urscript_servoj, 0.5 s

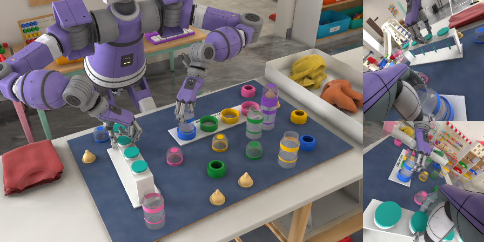R joints 99 67 -68 115 98 -61 -27, 461 -177 128, 0 0 -100, 34 94 0, 39, tips 15 18 124, 24 73 125, 6 72 125, -10 41 61. L joints 104 56 -81 132 63 -58 25, 417 68 105, 0 0 -100, -58 82 0, 51, tips 15 -13 124, 24 -79 125, 6 -79 125, -10 -42 56. Torso joints 351. Base. Camera 1359 -417 841, -73 36 -58, 47 88 -4
servoj([1.7298, 1.1619, -1.1943, 2.0082, 1.7137, -1.0590, -0.4736]) # right
rq_move(150) # right
set_thumb([0.015, 0.018, 0.124]) # right
set_index([0.024, 0.073, 0.125]) # right
set_middle([0.006, 0.072, 0.125]) # right
set_ring([-0.010, 0.041, 0.061]) # right
servoj([1.8075, 0.9712, -1.4176, 2.3109, 1.1054, -1.0089, 0.4369]) # left
rq_move(119) # left
set_thumb([0.015, -0.013, 0.124]) # left
set_index([0.024, -0.079, 0.125]) # left
set_middle([0.006, -0.079, 0.125]) # left
set_ring([-0.010, -0.042, 0.056]) # left
set_torso([0.351])
set_base([0.000, 0.000, 0.0000])

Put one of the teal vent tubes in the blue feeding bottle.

servoj([1.8148, 1.1851, -1.1342, 2.0707, 1.6983, -1.1233, -0.2676]) # right
rq_move(190) # right
set_thumb([0.017, 0.031, 0.122]) # right
set_index([0.023, 0.065, 0.124]) # right
set_middle([0.006, 0.065, 0.124]) # right
set_ring([-0.010, 0.042, 0.057]) # right
servoj([1.8065, 0.9700, -1.4182, 2.3104, 1.1048, -1.0112, 0.4386]) # left
rq_move(113) # left
set_thumb([0.015, -0.012, 0.124]) # left
set_index([0.024, -0.080, 0.125]) # left
set_middle([0.006, -0.080, 0.125]) # left
